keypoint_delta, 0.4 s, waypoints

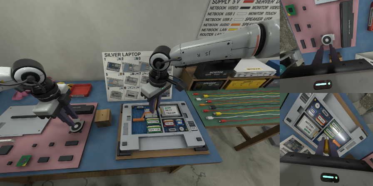R 68 404 296, 1 100 0, -77 1 -64, 17. L -307 419 243, 0 100 0, -5 0 100, 26. Base. Head 0 45. Camera 1332, 0 71 71, 100 0 0

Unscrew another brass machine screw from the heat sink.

R501505501468500498528500505 L499500501501501495500501504 B500500500
